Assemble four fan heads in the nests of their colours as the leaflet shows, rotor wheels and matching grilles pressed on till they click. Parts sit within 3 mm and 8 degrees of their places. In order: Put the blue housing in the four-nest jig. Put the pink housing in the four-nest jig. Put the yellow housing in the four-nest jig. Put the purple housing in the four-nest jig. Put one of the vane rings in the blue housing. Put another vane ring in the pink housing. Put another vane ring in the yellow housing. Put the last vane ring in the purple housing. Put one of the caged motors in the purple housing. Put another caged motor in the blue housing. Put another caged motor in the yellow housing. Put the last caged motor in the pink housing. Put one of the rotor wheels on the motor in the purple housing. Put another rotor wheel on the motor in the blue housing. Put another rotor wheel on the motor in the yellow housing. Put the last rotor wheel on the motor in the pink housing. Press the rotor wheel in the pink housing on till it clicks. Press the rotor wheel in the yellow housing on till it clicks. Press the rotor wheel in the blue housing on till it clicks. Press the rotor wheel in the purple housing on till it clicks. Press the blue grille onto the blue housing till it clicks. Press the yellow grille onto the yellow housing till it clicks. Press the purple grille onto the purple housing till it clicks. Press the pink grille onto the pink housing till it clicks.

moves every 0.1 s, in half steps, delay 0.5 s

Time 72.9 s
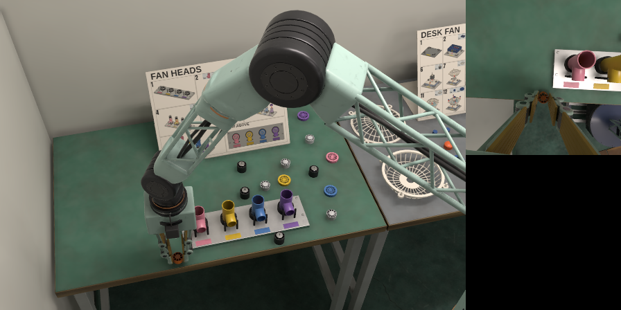C548 R459819451499600501599501513028e525635430

R579476574501494496500
R567490564501496496500
R555504550501498496500
R536514535501498496500
R517518516
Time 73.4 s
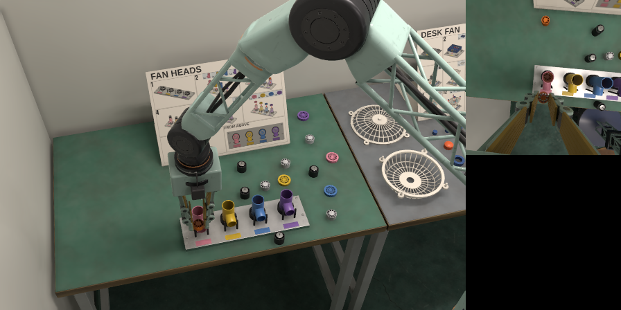C548 R478801469498600500598502518028e543619442

R505516505
hold
hold
hold
R500502500
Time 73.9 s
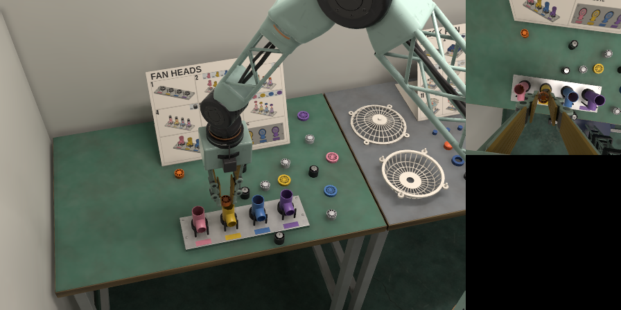C548 R492800482499600499598501522028e549617450

R500506502
R498510502
R498510500
R500510500
R500510500
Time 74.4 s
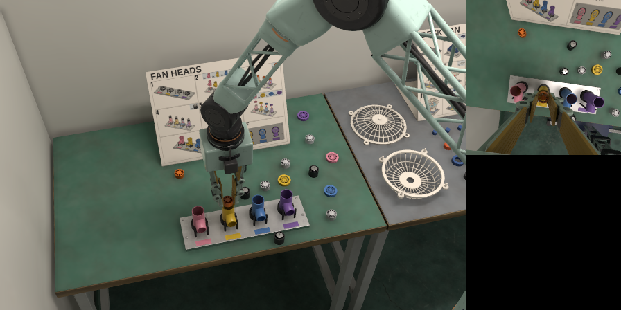C548 R493802482500600500598500522028e548618450

R500510500
R500508500
R500506500
R500504500
hold
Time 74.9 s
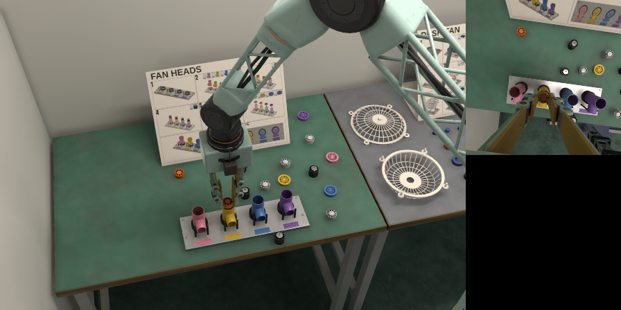C548 R492804483500600500598500522028e547620451

hold
R500500500500500500524
hold
hold
hold
